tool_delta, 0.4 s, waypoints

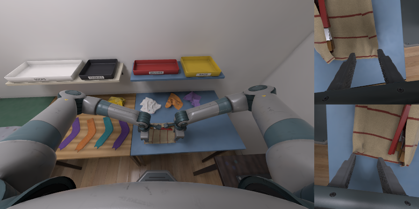R 135 748 298, 0 100 4, -1 -4 100, 50. L -72 747 285, 0 100 2, -1 2 -100, 50. Base. Head 0 52. Camera 807, 0 79 62, 100 0 0

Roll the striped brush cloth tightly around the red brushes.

R506474496504500500500 L489519497498500500500 B500500500 E500500
